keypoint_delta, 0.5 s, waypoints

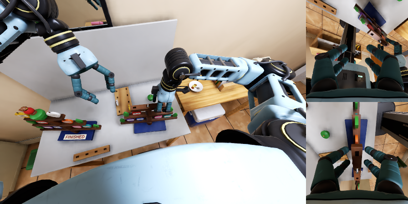R 28 411 220, -18 98 -4, 12 -2 -99, 35, tips 18 -25 131, 19 25 131, -19 25 131, -19 -26 131. L -164 270 191, 29 91 -31, 73 0 68, 43, tips 19 29 131, 19 -30 131, -19 -30 131, -19 29 131. Base. Head -14 60. Camera 660, 0 87 50, 100 0 0

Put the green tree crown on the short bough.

R487468540491501506519500479t500492500i500508500m500508500r500493500 L500500500503500503496500497i500500500m500501500r500500500 B500500500
